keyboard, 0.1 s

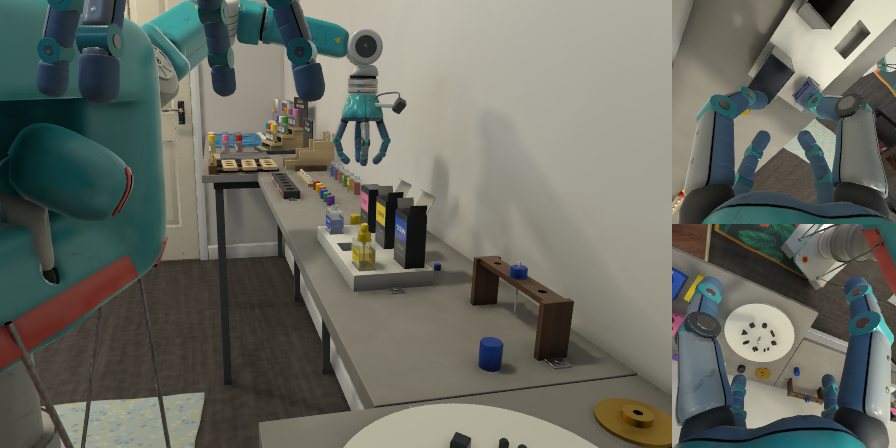R -86 -3 298, 0 100 0, 15 0 99, 126, tips 0 -73 123, 72 0 123, 0 72 123, -72 0 123. L 53 144 1084, 0 100 -2, 10 -2 -99, 46, tips 0 29 123, 29 0 123, 0 -30 123, -29 0 123. Base. Camera 321, 0 25 97, 100 -1 0

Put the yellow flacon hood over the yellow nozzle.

L> r2 w22 q3
